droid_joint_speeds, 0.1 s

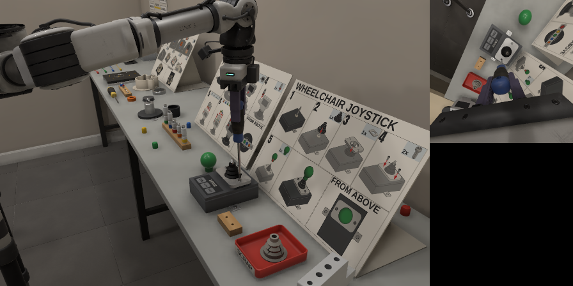R joints 87 103 -85 89 103 -95 57, 653 -363 238, 0 0 -100, 81 59 0, 31. Torso joints 654. Base. Camera 172 -988 541, 50 75 -43, 82 -57 -4

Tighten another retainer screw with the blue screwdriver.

[-0.02, 0.03, 0.01, -0.02, 0.00, -0.03, -1.99, 0.80, -0.014, 0.000, 0.000, 0.00]
